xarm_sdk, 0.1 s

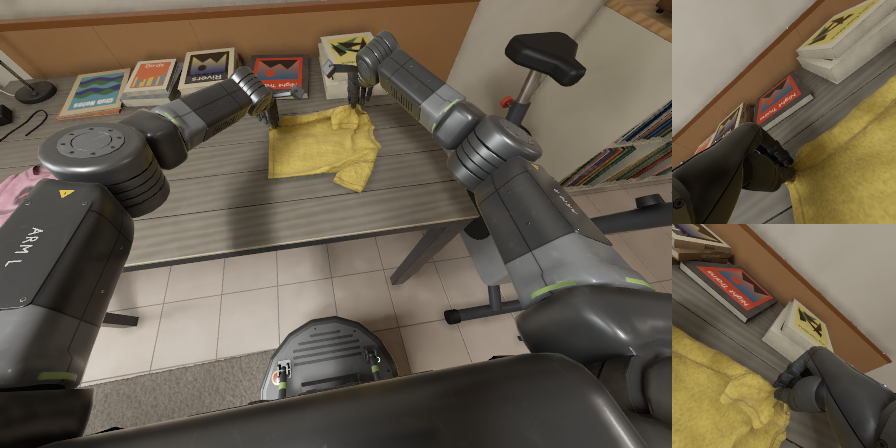R 782 -190 822, 13 -1 -99, 99 -1 13, 0, tips 16 44 125, 23 54 127, 3 49 126, -13 47 122, -28 49 110. L 786 57 787, 18 0 -98, -98 0 -18, 0, tips 17 -40 125, 21 -54 127, 5 -49 125, -13 -47 122, -28 -49 109. Base. Head -9 52. Camera 150 -40 1246, 47 -7 -88, -15 -99 0
right.set_servo_cartesian([782.3, -190.2, 822.4, 172.4, 0.2, 89.5])
right.set_gripper_position(0)
right.move_thumb(16.3, 43.7, 124.8)
right.move_index(22.5, 54.4, 126.7)
right.move_middle(3.3, 49.3, 126.0)
right.move_ring(-12.6, 47.2, 121.8)
right.move_little(-27.9, 48.5, 109.5)
left.set_servo_cartesian([785.8, 56.7, 786.9, -169.4, 0.2, -90.2])
left.set_gripper_position(0)
left.move_thumb(17.0, -39.6, 125.1)
left.move_index(20.9, -54.5, 126.8)
left.move_middle(4.6, -49.0, 125.2)
left.move_ring(-12.6, -46.8, 121.6)
left.move_little(-27.5, -48.5, 109.2)
base.move(0.0, 0.0, 0.0)
head.move(-8.6, 51.7)

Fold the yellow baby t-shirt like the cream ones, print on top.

right.set_servo_cartesian([763.6, -190.5, 824.3, 178.7, 0.2, 90.0])
right.move_thumb(20.0, 80.2, 103.8)
right.move_index(18.8, 31.6, 116.2)
right.move_middle(4.8, 37.9, 119.1)
right.move_ring(-12.5, 47.4, 121.8)
right.move_little(-27.8, 48.5, 109.5)
left.set_servo_cartesian([779.9, 56.6, 787.3, -171.0, 0.0, -90.2])
left.move_thumb(20.3, -78.3, 103.7)
left.move_index(19.0, -30.6, 115.9)
left.move_middle(5.3, -38.5, 119.1)
base.move(0.0, 0.2, 0.0)
